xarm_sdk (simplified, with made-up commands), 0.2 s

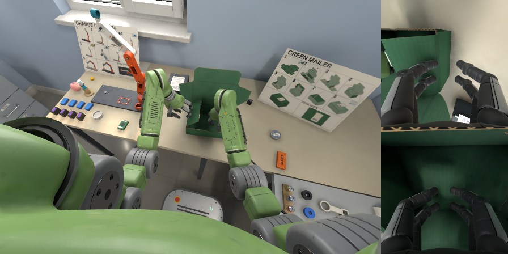R 552 -23 22, 21 2 -98, -11 99 0, 22, tips 18 -20 147, 18 18 146, -18 19 147, -18 -19 147. L 515 152 93, 13 -37 -92, -6 92 -38, 34, tips 19 31 147, 18 -20 144, -18 -25 145, -18 30 147. Base. Camera 93 18 727, 48 11 -87, 24 -97 0
right.set_servo_cartesian([551.5, -22.6, 22.0, -179.8, 12.0, -173.7])
right.set_gripper_position(148)
right.move_thumb(18.3, -19.6, 146.9)
right.move_index(18.4, 18.3, 146.5)
right.move_middle(-18.4, 18.8, 146.6)
right.move_ring(-18.4, -18.7, 146.5)
left.set_servo_cartesian([515.0, 151.6, 92.8, -157.6, 5.7, -173.7])
left.set_gripper_position(232)
left.move_thumb(18.6, 30.8, 146.5)
left.move_index(18.4, -19.7, 143.8)
left.move_middle(-18.4, -24.7, 144.9)
left.move_ring(-18.4, 30.5, 146.5)
base.move(0.0, 0.0, 0.0)

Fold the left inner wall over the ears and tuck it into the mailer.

right.set_servo_cartesian([549.7, -23.0, 9.0, -179.9, 12.1, -173.8])
right.set_gripper_position(280)
right.move_thumb(18.3, -21.3, 147.7)
right.move_index(18.4, 35.2, 150.2)
right.move_middle(-18.4, 19.3, 146.7)
right.move_ring(-18.4, -19.4, 146.9)
left.set_servo_cartesian([515.4, 124.4, 84.6, -155.2, 7.1, -173.9])
left.set_gripper_position(332)
left.move_index(18.4, -35.2, 147.1)
left.move_middle(-18.4, -33.0, 147.0)
left.move_ring(-18.4, 30.8, 146.6)
